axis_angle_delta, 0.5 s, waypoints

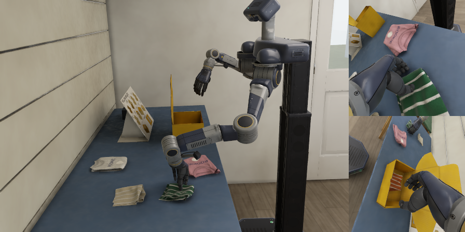R 331 -343 273, 17 -26 -95, 38 91 -18, 45, tips 15 17 124, 21 76 126, 4 77 125, -13 77 121, -27 79 109. L 465 353 19, 2 10 -100, 26 96 10, 45, tips 15 -18 124, 21 -77 125, 4 -77 125, -12 -77 122, -28 -79 109. Base. Camera 438 1674 728, 4 -96 -29, -100 -2 -4

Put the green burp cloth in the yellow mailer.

right position: 0.0 0.0 0.0; thumb: 0.0 0.0 0.0; index: 0.0 0.0 0.0; middle: 0.0 0.0 0.0; ring: 0.0 0.0 0.0; little: 0.0 0.0 0.0
left position: 0.1 0.5 0.1; rotation: 0.82 -0.57 0.01 1.3; gripper: 3.7; thumb: 0.0 -0.6 0.0; index: 0.0 0.4 0.0; middle: 0.0 0.3 0.0; ring: 0.0 0.7 0.0; little: 0.0 0.7 0.0
base: 0.0 0.0 0.0
